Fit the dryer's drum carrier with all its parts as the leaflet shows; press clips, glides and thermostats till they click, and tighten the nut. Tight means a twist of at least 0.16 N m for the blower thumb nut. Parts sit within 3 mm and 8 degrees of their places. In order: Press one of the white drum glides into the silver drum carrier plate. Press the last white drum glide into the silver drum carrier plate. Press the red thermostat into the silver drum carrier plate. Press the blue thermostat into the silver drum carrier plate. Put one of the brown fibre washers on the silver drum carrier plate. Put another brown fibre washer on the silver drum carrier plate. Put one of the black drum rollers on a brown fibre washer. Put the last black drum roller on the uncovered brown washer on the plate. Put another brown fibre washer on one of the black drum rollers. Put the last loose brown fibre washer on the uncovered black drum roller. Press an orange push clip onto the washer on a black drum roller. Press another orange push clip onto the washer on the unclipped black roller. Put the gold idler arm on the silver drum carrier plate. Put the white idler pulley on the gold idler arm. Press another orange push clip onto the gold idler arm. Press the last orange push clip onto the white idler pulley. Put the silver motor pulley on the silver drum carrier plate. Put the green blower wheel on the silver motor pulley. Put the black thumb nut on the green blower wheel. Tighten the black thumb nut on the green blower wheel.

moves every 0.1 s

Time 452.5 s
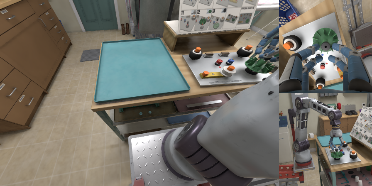C555 R628553334500600500484500401033t519477647i518526647m482517645r482482645e562467271

R501499491500439500500r500494501
R503500491500437501500m500503501
R505500492500436501500i500499500m500502500r500498500
R507500492500436501500
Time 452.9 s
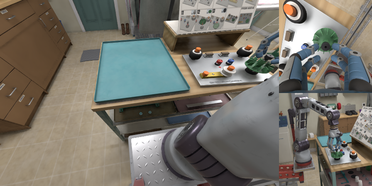C555 R629553330500600500565500424033t519476647i518525647m482523646r482477646e562466270

R508500494501436500500m500501500
R509501496501436500500
R509500499500437500500
R510500501500437500500
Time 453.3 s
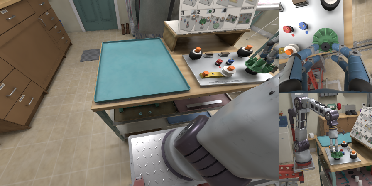C555 R633553329500600500600500503033t519476647i518525647m482524646r482476646e563467270

R509500503500436501500
R509500505500436501500
R507500507500437500500
R506500508500437500500
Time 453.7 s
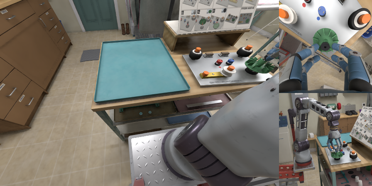C555 R636553330500600500561500579033t519476647i518525647m482524646r482476646e566468272

R503500509500436500500
R502500509500436501500
R500500509501437501500
R498500510501437500500
